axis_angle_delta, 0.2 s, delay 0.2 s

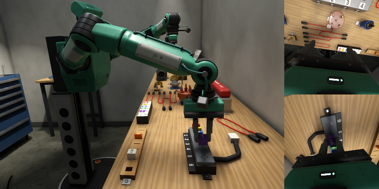R 668 -591 82, 0 0 -100, -100 -1 0, 27. L 589 19 296, 0 0 -100, 0 -100 0, 110. Base. Camera 580 -1149 377, -16 95 -26, 99 15 -7

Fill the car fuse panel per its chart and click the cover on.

right position: -0.1 0.0 -0.8; gripper: 0.0
left position: 0.0 0.0 0.0; rotation: 0.22 0.97 -0.07 0.1
base: 0.0 0.0 0.0
